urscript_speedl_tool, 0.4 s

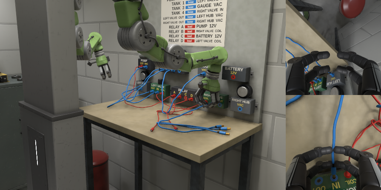R 302 335 1263, -14 98 15, -68 -20 71, 0, tips 18 -8 131, 18 8 131, -18 9 130, -18 -10 130. L -220 261 1674, 29 96 2, -6 0 100, 14, tips 19 15 130, 18 -15 130, -18 -15 130, -18 15 130. Base. Camera 395, 0 21 98, 100 0 0

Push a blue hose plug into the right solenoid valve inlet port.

speedl(in_tool([-0.027, 0.001, 0.007, -0.01, -0.05, 0.01]), a=5) # right
rq_move(255) # right
set_thumb([0.000, 0.000, 0.000]) # right
set_index([0.000, 0.000, 0.000]) # right
set_middle([0.000, 0.000, 0.000]) # right
set_ring([0.000, 0.000, 0.000]) # right
speedl(in_tool([0.000, 0.000, 0.000, 0.00, 0.00, 0.00]), a=5) # left
rq_move(226) # left
set_thumb([0.000, 0.000, 0.000]) # left
set_index([0.000, 0.000, 0.000]) # left
set_middle([0.000, 0.000, 0.000]) # left
set_ring([0.000, 0.000, 0.000]) # left
set_base([0.000, 0.000, 0.000])
